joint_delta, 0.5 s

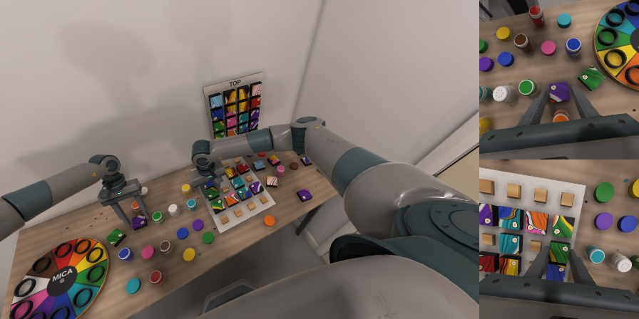R joints 63 24 -92 95 -116 80 68, 556 -77 864, 0 0 -100, -10 99 0, 49. L joints 65 32 -92 74 -91 85 -135, 563 236 852, -38 -2 -93, -5 100 0, 62. Torso joints 864. Base. Camera 128 -29 1585, 59 -25 -77, -39 -92 0

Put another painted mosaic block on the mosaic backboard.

R491496496486493490494511 L490496499490495488492477 B500500500
